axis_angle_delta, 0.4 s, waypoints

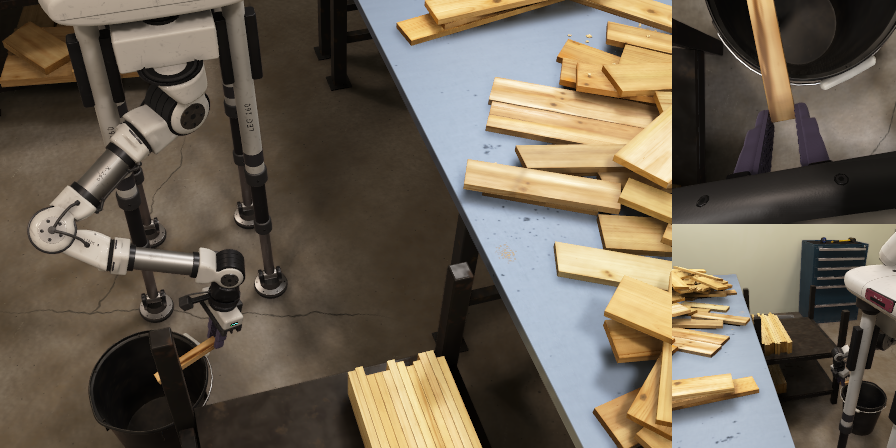R 522 -18 373, 8 -25 -96, -95 -32 1, 21. Camera 1623 -8 1973, -64 16 -75, 25 97 -1

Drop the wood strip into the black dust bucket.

position: -1.3 -6.0 -5.9; rotation: 0.11 -0.01 -0.99 7.9; gripper: 0.0
